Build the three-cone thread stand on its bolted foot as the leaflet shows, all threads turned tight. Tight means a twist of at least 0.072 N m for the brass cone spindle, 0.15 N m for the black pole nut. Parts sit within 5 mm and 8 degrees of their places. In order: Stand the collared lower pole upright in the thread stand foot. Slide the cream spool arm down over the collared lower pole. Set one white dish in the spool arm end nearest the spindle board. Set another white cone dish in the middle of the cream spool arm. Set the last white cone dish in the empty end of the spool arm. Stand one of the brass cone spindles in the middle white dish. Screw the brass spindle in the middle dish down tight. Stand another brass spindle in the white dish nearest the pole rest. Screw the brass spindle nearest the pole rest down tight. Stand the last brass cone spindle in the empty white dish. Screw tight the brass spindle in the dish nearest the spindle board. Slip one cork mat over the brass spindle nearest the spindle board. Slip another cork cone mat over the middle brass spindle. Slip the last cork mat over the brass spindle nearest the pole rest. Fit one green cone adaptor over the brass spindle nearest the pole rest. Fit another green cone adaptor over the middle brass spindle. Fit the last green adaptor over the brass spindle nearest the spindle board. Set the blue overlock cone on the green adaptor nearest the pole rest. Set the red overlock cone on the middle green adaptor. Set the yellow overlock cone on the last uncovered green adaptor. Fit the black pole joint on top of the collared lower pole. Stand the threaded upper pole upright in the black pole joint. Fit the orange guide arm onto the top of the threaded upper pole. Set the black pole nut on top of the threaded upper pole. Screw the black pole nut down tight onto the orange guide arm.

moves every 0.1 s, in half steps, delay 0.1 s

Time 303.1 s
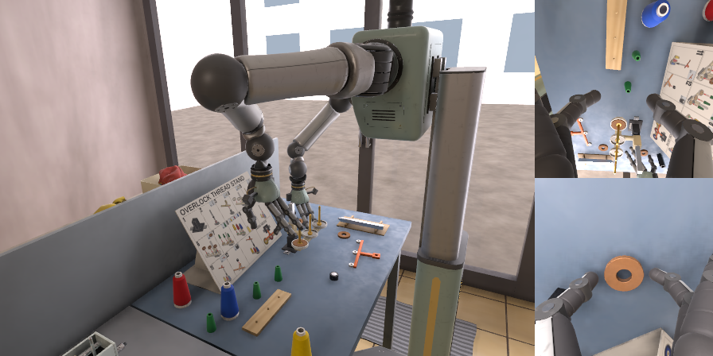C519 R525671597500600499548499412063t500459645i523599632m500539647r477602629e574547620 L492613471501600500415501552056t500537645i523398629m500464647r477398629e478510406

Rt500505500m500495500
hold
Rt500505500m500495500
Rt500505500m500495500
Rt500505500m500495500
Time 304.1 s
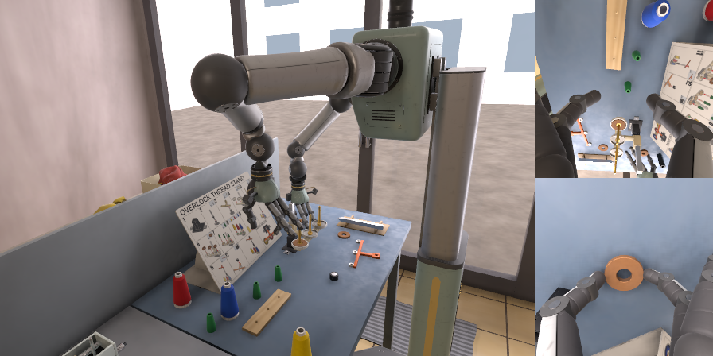C519 R525671597500600499548499412045t500468645i523599633m500531647r477602629e574547620 L492613471501600500415501552056t500537645i523398629m500464647r477398629e478510407

Rt500523492i500498502m500464486r500494505
R502484499t500525491i500494505m500462484r500494505
R502454499t500526491i500494505m500462484r500494505
R505430497i500494505m500471487r500494505
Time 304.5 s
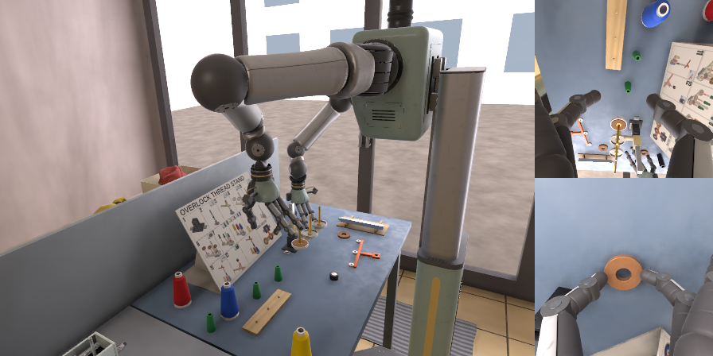C519 R525670597500600499548500412029t500474644i523598634m500521644r477597633e574546621 L492613471501600500415501552056t500537645i523398629m500464647r477398629e478510407

R503408489t500523492i500494504m500470487r500493505
R504400479m500470486r500493504e503446524
R507404465i500496502r500495503e496450517
R508412453i500495503m500469485r500494503e491460508
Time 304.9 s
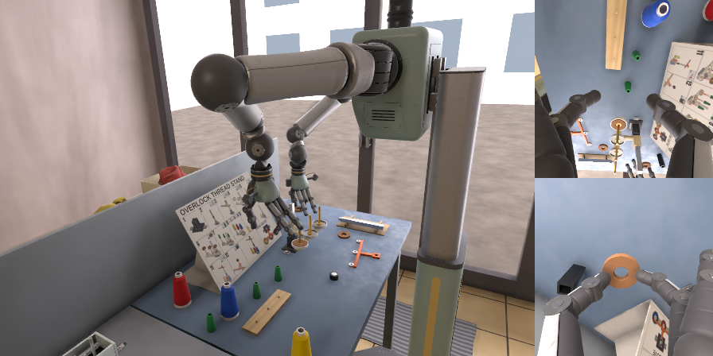C519 R525652595499600499548500412029t500475644i523590639m500522645r477589639e577536627 L493613472501600500415501552056t500537645i523398629m500464647r477398629e478510406

R507418439i500494503r500493504
R508430429i500494503
R511440418502500499500i500495502r500495503
R511450411i500495502e448486473
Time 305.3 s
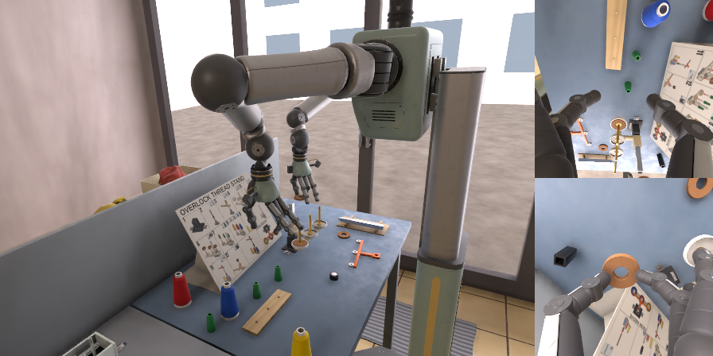C519 R526634582500600499548500412029t500475644i523584642m500522645r477582643e574529627 L492613471501600500415501552056t500537645i523398629m500464647r477398629e478510406

R512458406e432470462
R510462405e425460455
R511464404e421456445
R512468406i500498501r500500499e422456435
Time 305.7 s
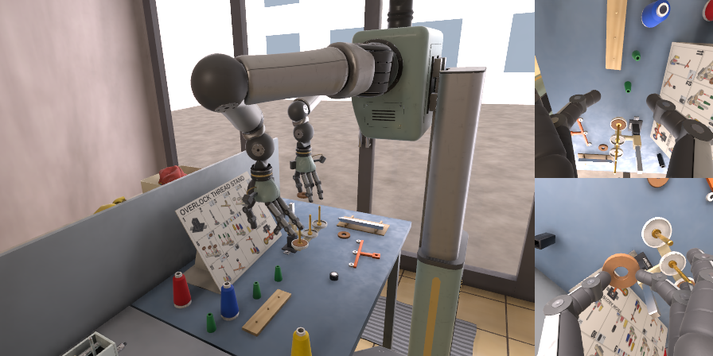C519 R528624562500600500548501412029t500475644i523579644m500522645r477580645e561523620 L492613471501600500415501552056t500537645i523398629m500464647r477398629e478510407

R514468404500500500500e426458430
R512486408e432472420
R512520420502500499500r500499501e443504422
R508542444e463530440
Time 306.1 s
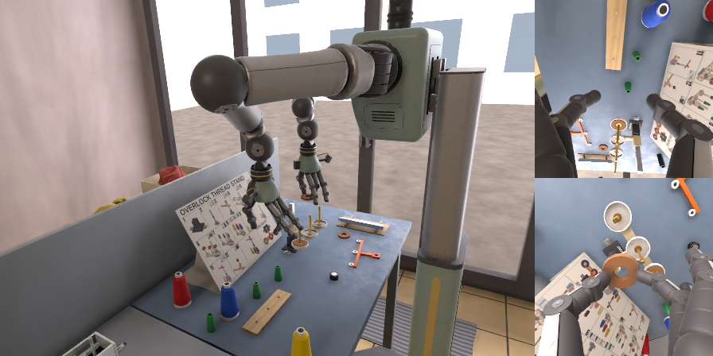C519 R530619541500600501548501412029t500475644i523578645m500522645r477579644e544514604 L492614471501600500415501552056t500537645i523398629m500464647r477398629e478510406

R507552472e486542469
R504540495e499532491
R504518502e502514499
Re501502502
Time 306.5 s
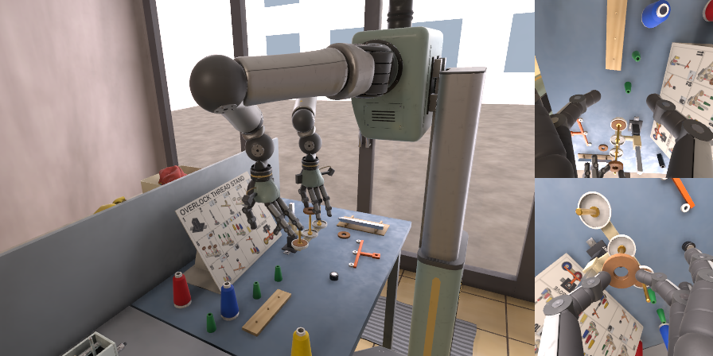C519 R531629534500600502548502412029t500475644i523578645m500522645r477578645e539521596 L492614471501600500415501552056t500537645i523398629m500464647r477398629e478510407

hold
hold
hold
R503520501501500502500
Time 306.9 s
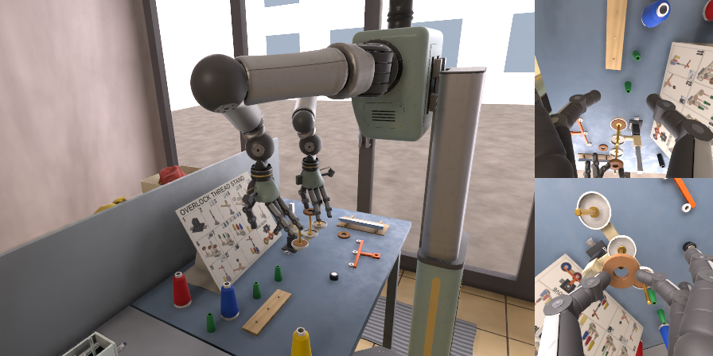C519 R531629534500600502548501412029t500475644i523578645m500522645r477578646e540521596 L492614471501600500415501552056t500537645i523398629m500464647r477398629e478510407

R501542502
R501556502
R501560502
R504558502
